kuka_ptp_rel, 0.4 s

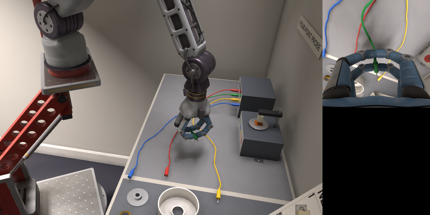R joints 51 47 106 0 28 -48, 517 -426 94, 0 0 -100, 100 -6 0, 0, tips 18 -6 129, 18 4 128, -18 9 128, -18 -12 128. Torso joints 566. Base. Camera 172 -1034 675, 30 77 -56, 94 -35 1

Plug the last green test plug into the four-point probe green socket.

PTP_REL {A1 -4.86, A2 0.35, A3 -0.92, A4 0.67, A5 0.72, A6 -11.38}
